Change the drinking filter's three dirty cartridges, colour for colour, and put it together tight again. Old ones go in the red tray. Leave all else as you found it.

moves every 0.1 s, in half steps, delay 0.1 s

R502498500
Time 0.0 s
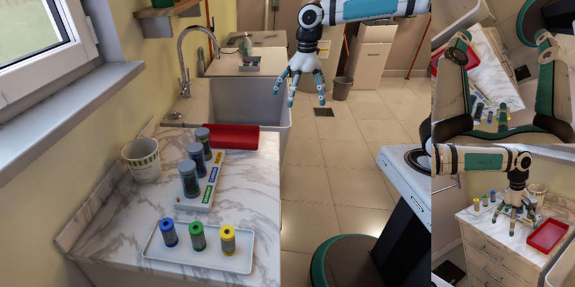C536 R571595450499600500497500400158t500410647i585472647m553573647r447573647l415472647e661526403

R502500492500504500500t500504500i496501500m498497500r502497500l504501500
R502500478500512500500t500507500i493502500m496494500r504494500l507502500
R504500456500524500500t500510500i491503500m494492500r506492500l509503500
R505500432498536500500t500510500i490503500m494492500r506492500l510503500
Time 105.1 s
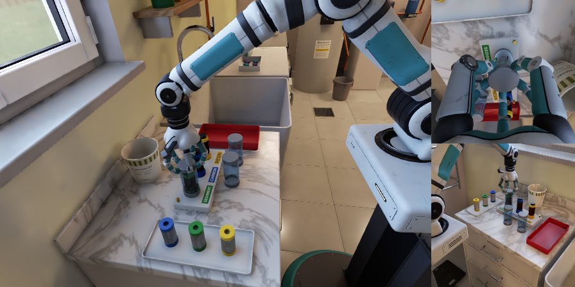C536 R471621391500600500457500590049t500467645i533491646m518528646r481525646l470490646e560510383

R502496500498400500500
R504496500500400500500
R504496500500398500500
R504496500500398500500
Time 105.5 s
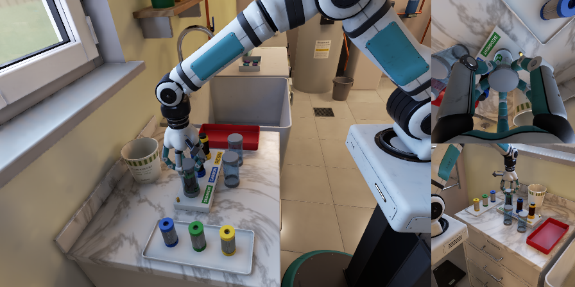C536 R471621392500600500406500535049t500467645i533491646m518528646r481525646l470490646e560510382

R504496500500400500500
R504496500500400500500
R504496500500400500500i457510472r527466471l540515472
R506496500500400500500
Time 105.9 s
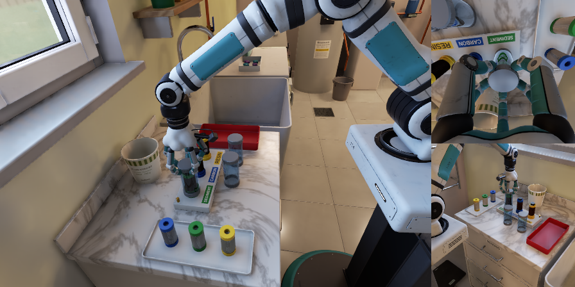C536 R470621391500600500408500460049t500467645i533491646m518528646r481525646l470490646e561510382

R506496500500398500500
R506496500500398500500
R506496500500400500500
R506496500500400500500
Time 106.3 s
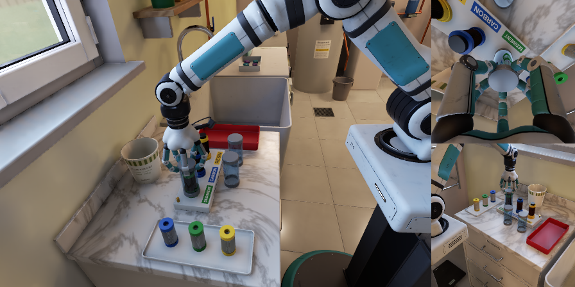C536 R470620391500600500463500407049t500467645i533491646m518527646r481525646l470490646e561509382

R506496502500400500500
R506496502500400500500
R506496502500400500500
R504496502500398500500
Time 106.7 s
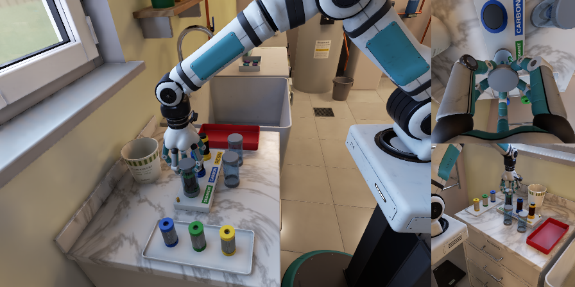C536 R470620391500600500537500407049t500467645i533491646m518527646r481525646l470490646e561509382

R504496502500398500500
R504496502500400500500
R504496504500410500500
R504496504500446500500
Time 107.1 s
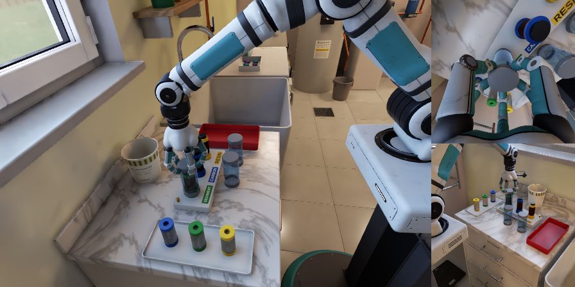C536 R471620391500600500591500458049t500467645i533491646m518527646r481525646l470490646e561509382

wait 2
Rt500529484i459510474m477464473r526468473l538515474
Rt500515494i478505491m488481490r514483490l520508490
R504496502500504500500t500499500i499500500m499500500r500499500l501500500
R504496502500506500500i501500500m500501500r499500500l499500500
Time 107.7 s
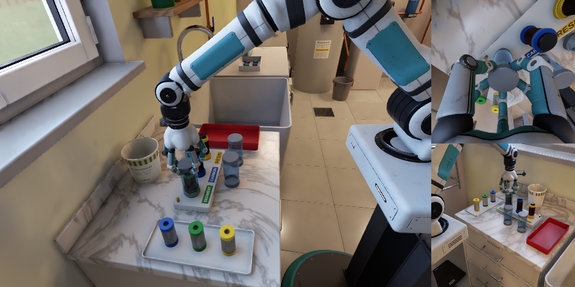C536 R471620391500600500596500473050t500466645i533491646m519527646r481526646l469490646e561509382

hold
R502498504t500500499m500500499r500500499
R502498504498506500500i500500499m500501500r500501500l500500499
R502498502500520500500t500497500i503499500m502503500r498503500l497499500
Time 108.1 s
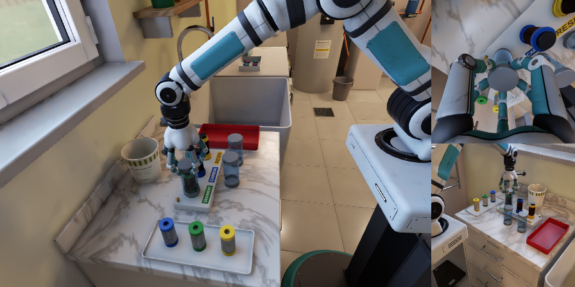C536 R471620391500600500596500471054t500464646i535490646m520529646r479527646l467489646e561509382

R504498502500538500500t500497500i504499500m502503500
R504498502500566500500t500497500i502500500m501502500l498499500
R502498502500590500500t500499500i501499500m502502500r498503500l497499500
R502498502500600500500
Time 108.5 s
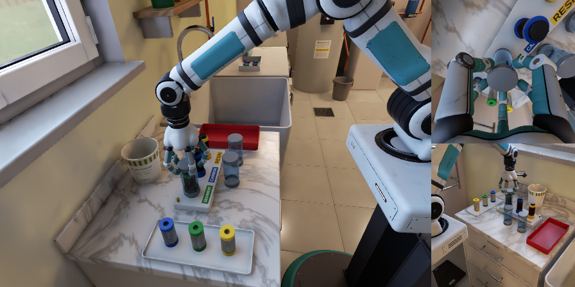C536 R471620391500600500582500443061t500461645i538489646m521532646r478530646l464488646e561509382

R502498502500602500500t500500501
R502498502500602500500t500499501m501500500
R502498502500602500500i501499501m501500500r500501500l499500500
R502498500500602500500
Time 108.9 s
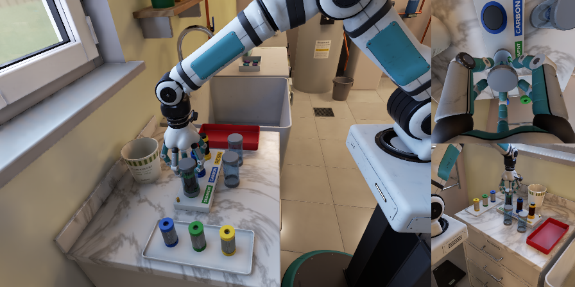C536 R471620391500600500519500402064t500460646i538488646m523533646r476532646l462488646e561509382

R502498500500602500500
R502498502500602500500
R504498502500602500500
R504498502500602500500
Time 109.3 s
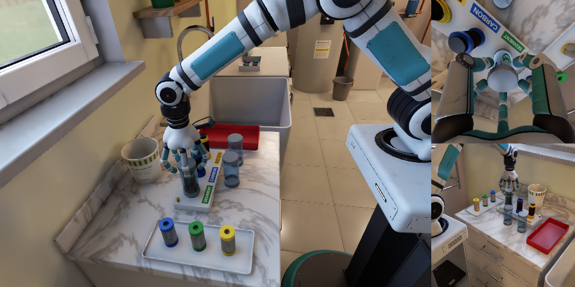C536 R471620391500600500444500417065t500460646i539488647m523533646r476533646l462488646e561509382

R502498502500602500500
R502498502500602500500
R502498502498602500500
R502498502498602500500
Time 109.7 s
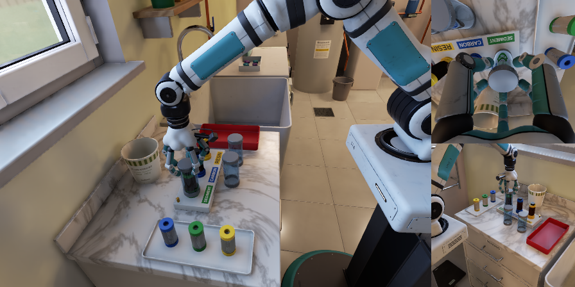C536 R471620391500600500402500480065t500460646i539488647m523533646r476533646l461488646e561509382

R502498502500602500500
R504498502500602500500
R504498500500602500500
R502498502500602500500
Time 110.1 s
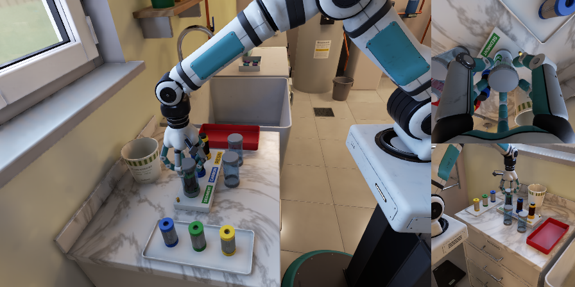C536 R471620391500600500416500555065t500460646i539488647m523533646r476533646l461488646e561509382

R502498502500602500500
R502498502500602500500
R502498502500602500500
R502498502500602500500
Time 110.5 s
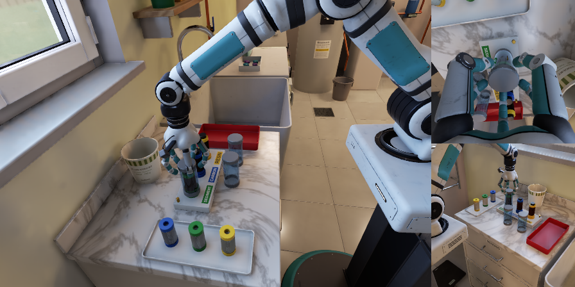C536 R471620391500600500480500598065t500460646i539488647m523533646r476533646l461488646e561509382

R504498502500602500500
R504498502500602500500
R502498500500602500500
R502498500500600500500
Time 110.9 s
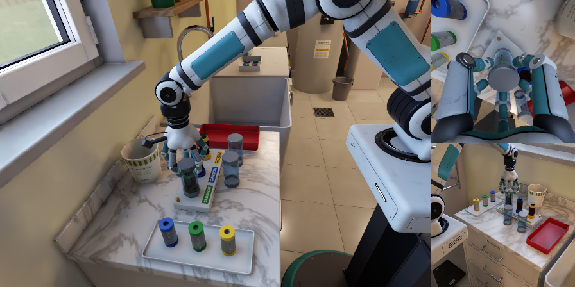C536 R471620391500600500554500584065t500460646i539488647m523533646r476533646l461488646e561509382

R502498502500570500500
R502498502500528500500
R504498502500506500500
hold
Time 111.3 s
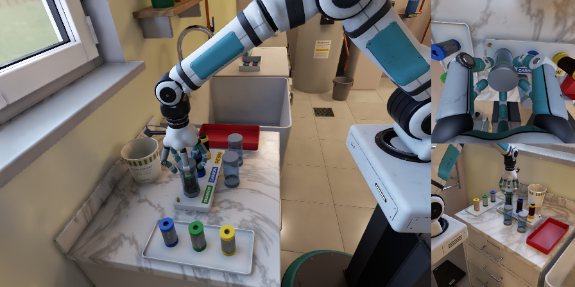C536 R471620391500600500589500546065t500460646i539488647m523533646r476533646l461488646e560510382

R502498502i499500499
R502498502500498500500t500504500i495501499m498497500r502497500l503501500
R502498502500496500500i495501500r503496500l504501500
R502498502500494500500t500504500m498496500
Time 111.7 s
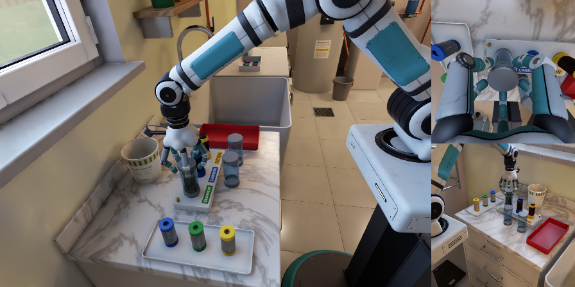C536 R471620391500600500588500547062t500462646i537488646m523532646r477532646l463488646e560510382

R502498502500492502500t500504500i496501500m498496500r503496500l504501500
R504498500500476502500t500504500i495502500m498497500r503496500l504501500
R504498500500454500500t500499500i498501500m497497500r503496500l504501500
R502498502500430500500t500499500i500500499m500501500r500501500l501501500
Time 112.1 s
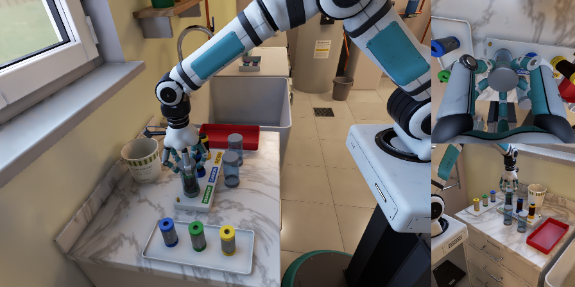C536 R471620391500600500583500555055t500465647i534489647m521529646r479528647l466489646e561509382

R502498502500412500500t500510496i486504494m492489495r508489495l512504495
R502498502500402500500t500524490i469509484m482475485r519475484l528510485
R502498500498400500500t500533482i457513472m475464472r526465471l541514472
R502496500498400500500t500532482i457513471m475464471r527465470l541514472
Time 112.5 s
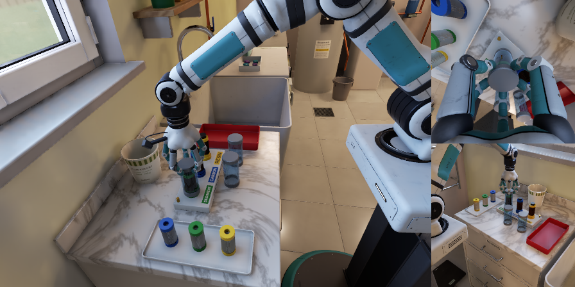C536 R471620391500600500535500594051t500466646i533490646m519528646r480526646l469489646e561510382

R504496502500400500500
R504496502500398500500
R502496502500398500500
R502496502500400500500
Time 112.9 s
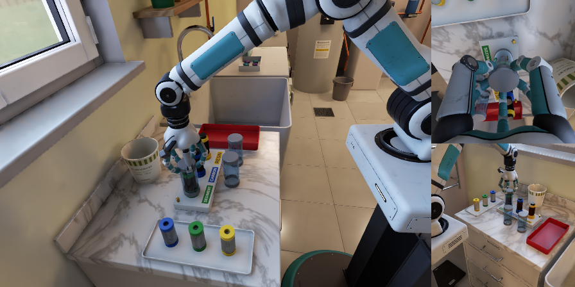C536 R471620391500600500460500592050t500467646i532490646m519528646r480526646l470490645e561509382

R502496500498400500500
R502496500498400500500
R504496500500398500500
R504496500500398500500
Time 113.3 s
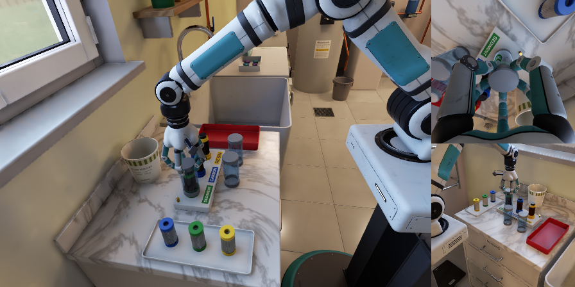C536 R471620391500600500408500539050t500467646i532490646m518528646r480526646l470490645e561510382

R504496500500400500500
R504496500500400500500
R504496500500400500500
R504496500498400500500i458513471m477463471l539514472
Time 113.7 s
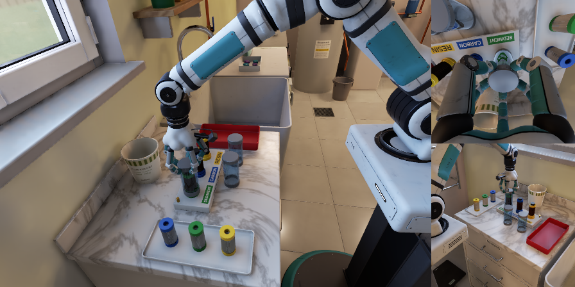C536 R471620391500600500407500463050t500468646i532491646m518528646r480526646l469490645e561509382

R504496500498398500500
R504496500500398500500
R504496500500400500500
R504496500500400500500
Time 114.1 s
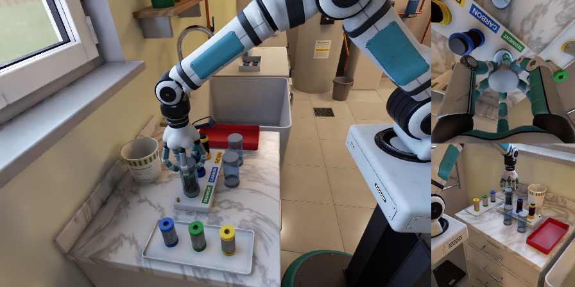C536 R470620391500600500459500409050t500468646i532491646m518528646r480526646l469490645e561509382

R504496500500400500500
R504496500500400500500
R504496500500398500500
R506496502500398500500
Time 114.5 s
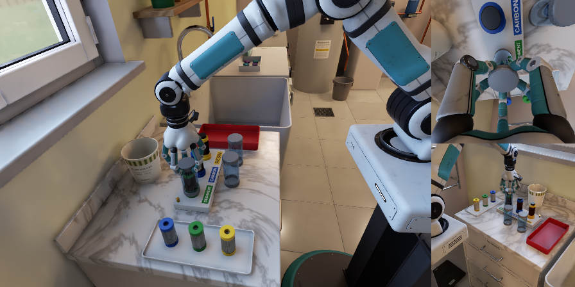C536 R470620391500600500533500406050t500467646i532490646m519528646r480526646l469490645e561509382

R506496502498400500500
R504496502498400500500
R502496502500418500500
R502492502500458500500
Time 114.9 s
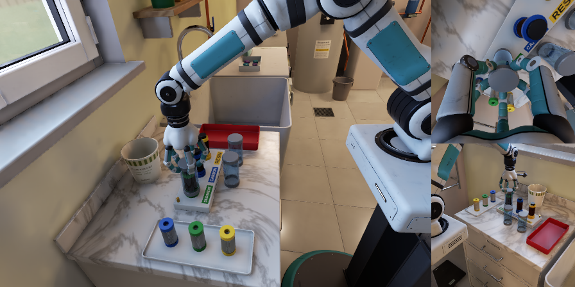C536 R471619391500600500590500456050t500468645i532490646m519528646r481526646l470490645e561509382

hold
R504494502
hold
hold
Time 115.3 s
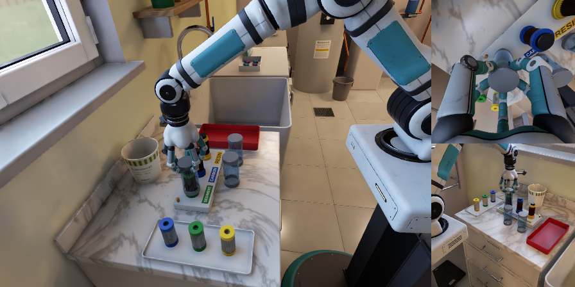C536 R471618391500600500596500473050t500468645i532490646m519528646r481526646l470490645e561509382

hold
R502484502500506500500i458515471m477463471l539514473
R502468502500516500500
R502444502500536500500
R502422502500556500500
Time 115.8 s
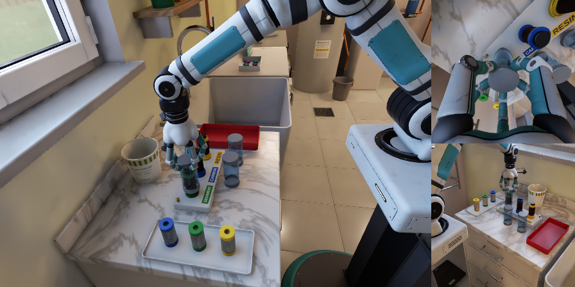C536 R471615391500600500595500468050t500468645i532491646m519528646r481526646l470490645e562508382

R502406502500570500500
R504402502500574500500
R506412500500566500500
R510426498500558500500
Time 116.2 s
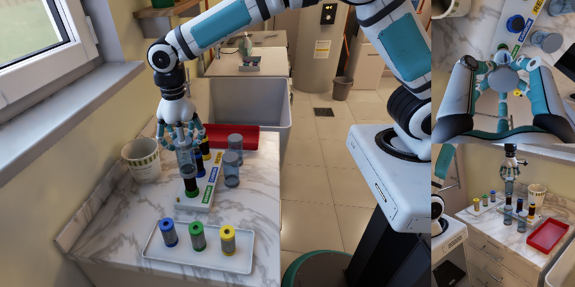C536 R471596391500600500568500427050t500468645i532491646m519528646r481526646l470490645e568503382

R524446494500552500500
R540462490500546498500
R550486486500546498500
R554510484500548500500
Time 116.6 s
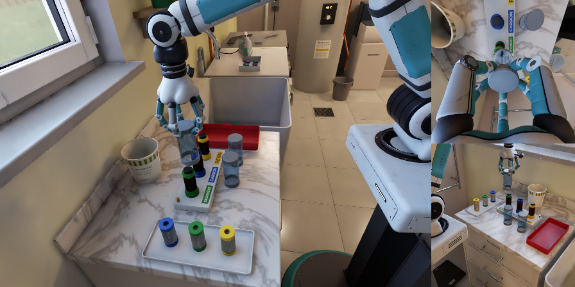C536 R476584390500600500533500406050t500468645i532491646m519528646r481526646l470490645e575499381

R552536484500554500500
R550556486500560500500
R552570486498568500500
R556578484498576500500
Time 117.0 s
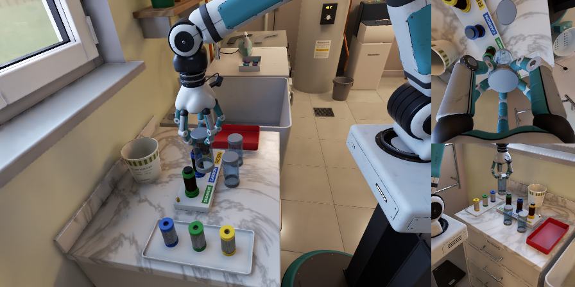C536 R487592386500600500492500400050t500468645i532491646m519528646r481526646l470490645e583495379

R554582484500578498500
R546586486500578498500
R530592492500578500500
R518590496500572500500
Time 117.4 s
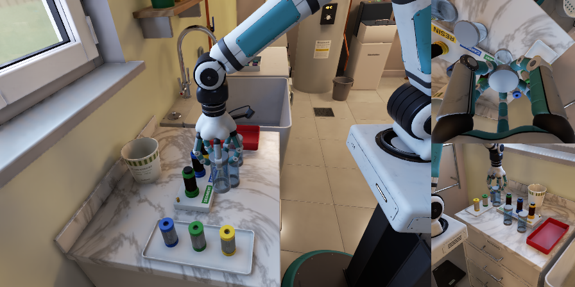C536 R497610382500600500438500421050t500468645i532491646m519528646r481526646l470490645e584494378

R510574500500552500500
R506554502500530500500i459516471r527465471l539513474
R504534502500514502500
R504520502
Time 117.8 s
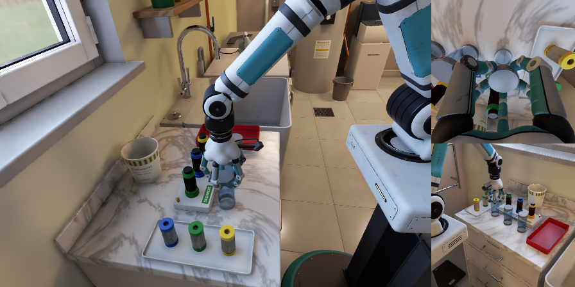C536 R499627381501600500412501452050t500468645i532491646m519528646r481526646l470490645e576498378

R504508502
hold
hold
R502502502t500516493i476509489m487478489r516480489l522508490
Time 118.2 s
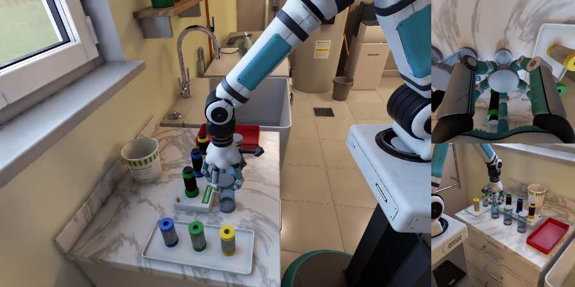C536 R500630381500600500411500454050t500468645i532491646m519528646r481526646l470490645e575499378

R502504502t500499500i499500500m500499500r500499500l501500500
Ri500500501m500500501r500500501l500500501
R504502500i500501500m500501500r500501500l500500499
Rt500500499i500501500l500500499
Ri500500499m500500499r500500499l500500499
R502498502t500496500i504499499m503503499r498504499l496499500
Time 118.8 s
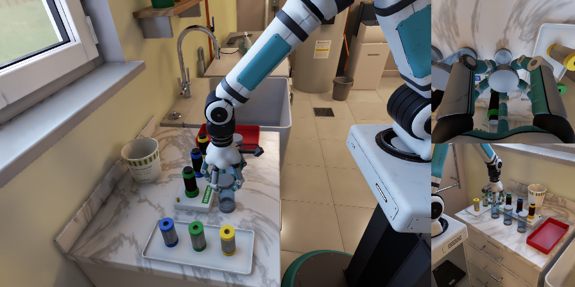C536 R499630381500600500411500454055t500465646i534490647m520530646r479528647l467489646e575499378

R504492502t500492501i507497500m505505500r495507500l492498501
R504480502t500492501i507497500m505505500l492498501
R502468502t500495501i504498501m503503501l495498501
R492454506i501499500r499501500
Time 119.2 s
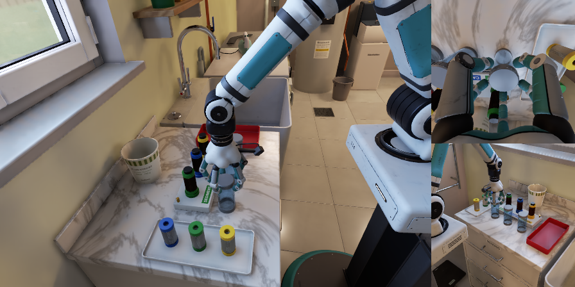C536 R500628381500600500411500454067t500459646i540488646m524534646r476534646l461488646e576498378

R482446510
R466452514500502498500i499500500m500499500
R452464518
R436482524500504500500
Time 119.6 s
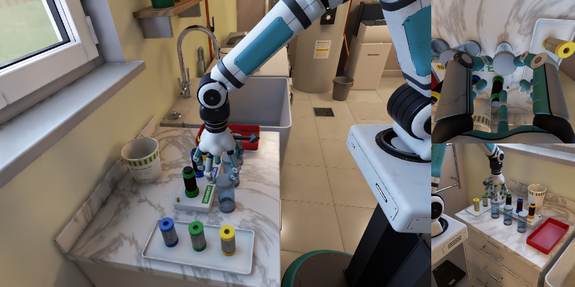C536 R495618382500600500411500455071t500457647i541487646m525535647r475535646l460487647e578497378

R428492529
R426496529500504502500
R432496527500504502500
R448498520
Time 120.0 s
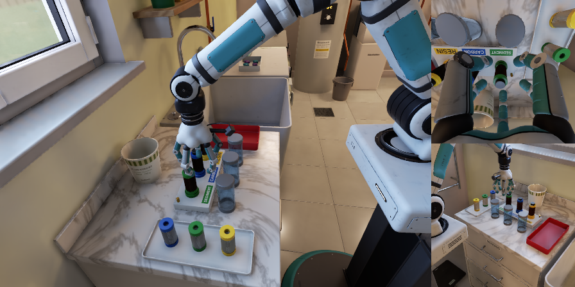C536 R479616388500600500410500457070t500457647i541487646m525535647r475535646l460487647e568503381

R466498514500502500500
R486498508
hold
hold
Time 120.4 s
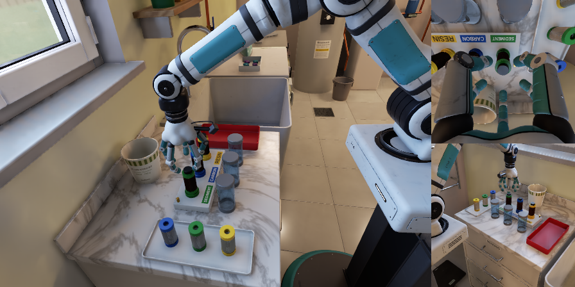C536 R471616391501600500409501458070t500457647i541487646m525535647r475535646l460487647e562508382

R502506500500500502500t500502500i499500500m499499500r501499500l501501500
R502518502t500505500i496501500m497496500r503496500l505502500
R502528502
R502532502t500505500i496501500m497496500l505501500
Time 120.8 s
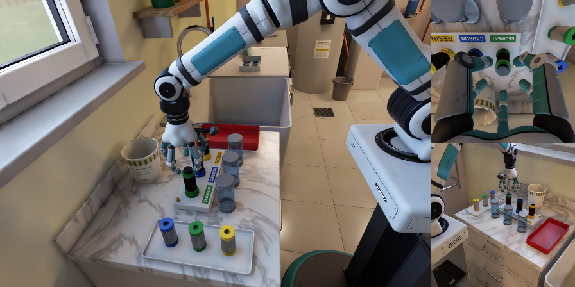C536 R471618391500600500409500458067t500459647i540487646m525534647r476534646l461487647e561509382

R502526500t500505500i496501500m497496500r502496500l505501500
R502516502t500505500i496501500m497496500r502497500l505501500
R502506502t500505500i496501500m497496500r503497500l505502500
Rt500505500i496501500m497496500r503497500l505502500
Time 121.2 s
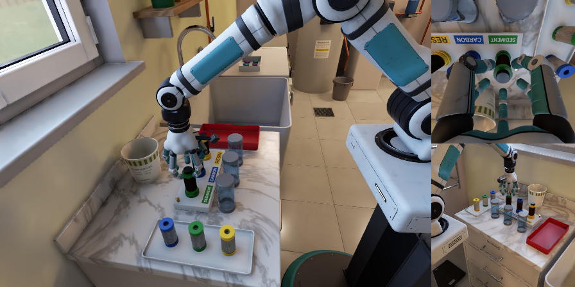C536 R471624391500600500409500458055t500465646i535489646m521529647r478529646l467489647e559511382

Rt500505500i496501500m497496500r503497500l505502500
Rt500505500i496501500m497496500r502496500l505502500
Rt500505500i496502500m497496500r502496500l505502500
Rt500505500i496502500m497496500r502496500l505502500
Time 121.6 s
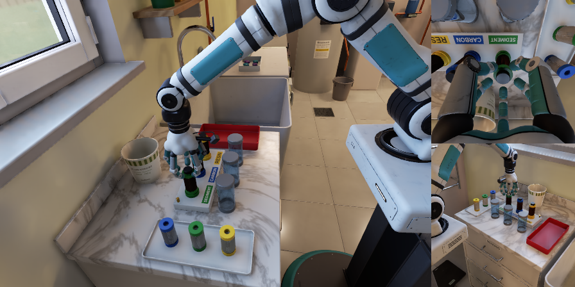C536 R471624391500600500409500458045t500471646i530490646m518524647r481526646l472491647e559511382

Rt500505500i496502500m497496500r503497500l505502500
Rt500505500i496501500m497496500r503497500l505502500
Rt500505500i495501500m497496500r503497500l505502500
Rt500505500i495501500m497496500r502496500l505501500
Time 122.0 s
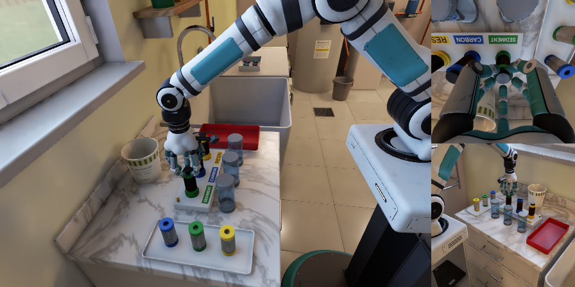C536 R471624391500600500409500458034t500477647i526492646m514520647r484522646l478493647e559511382

Rt500501500i495501500m497496500r502496500l505501500
Rt500499500i495502500m497496500r503496500l501500499
Ri495502500m499499499r503496500
Ri495502500r503496500
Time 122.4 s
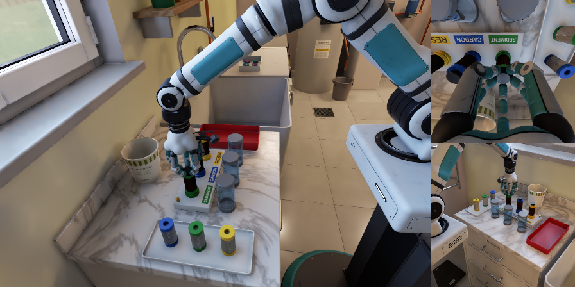C536 R471624391500600500409500459027t500479647i521493647m513517648r487518647l480494648e559511383

R504500502t500502499i498501499m498497498r501499499l503501498
Rt500506498i494502497m495493497r504495497l508503497
Rt500507497i492503495m493490495r505493495l511503495
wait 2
R502498502t500510495i487505493m490487492r509489493l515505492
R502496502t500515491i480507487m486481486r513483487l522507486
R502494502t500516491i478507486m485480485r514482487l523508486
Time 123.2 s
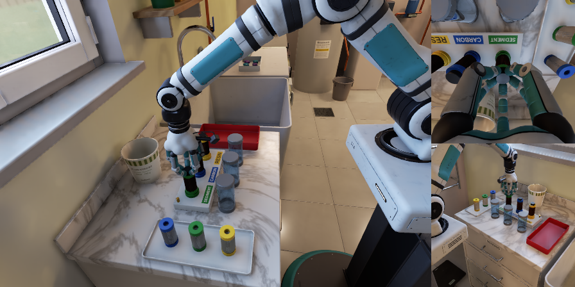C536 R471624391500600500409500458023t500481646i518494646m511515647r488516646l481494646e559511382

R502490502r513482487
R502486502i479507487l523508486
R504482502
R504480502
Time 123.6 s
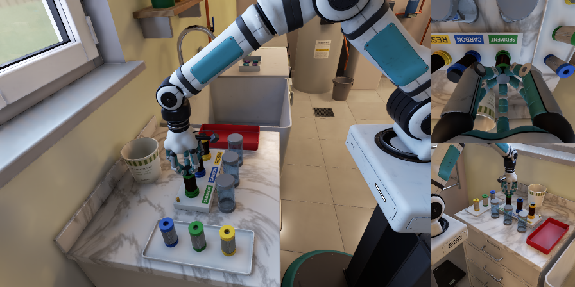C536 R471623391500600500409500459022t500481646i518494646m511515646r488516646l482494646e560510382

R502482502
R502490502
hold
hold
